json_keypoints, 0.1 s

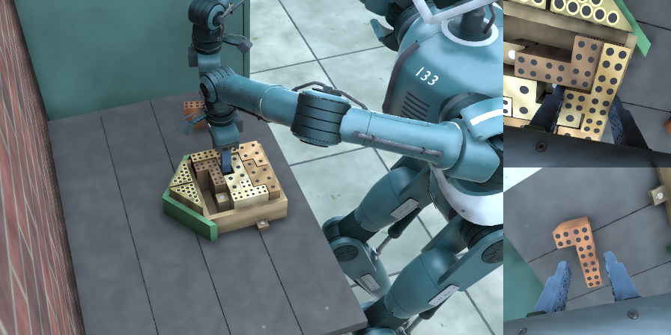R 487 -265 118, 0 0 -100, 7 100 0, 41. L 485 -76 78, 1 0 -100, 16 -99 0, 50. Base. Camera 588 954 1147, -11 -68 -73, -99 16 0
{"right": {"points": [487.1, -265.3, 238.1, 485.2, -296.0, 118.1, 489.3, -234.8, 118.0]}, "left": {"points": [484.6, -76.3, 198.0, 491.2, -111.1, 78.1, 479.7, -41.7, 77.9]}, "base": [0.0, 0.0, 0.000]}

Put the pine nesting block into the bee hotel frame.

{"left": {"points": [484.5, -76.2, 192.0, 490.4, -106.3, 72.1, 480.4, -46.5, 71.9]}}
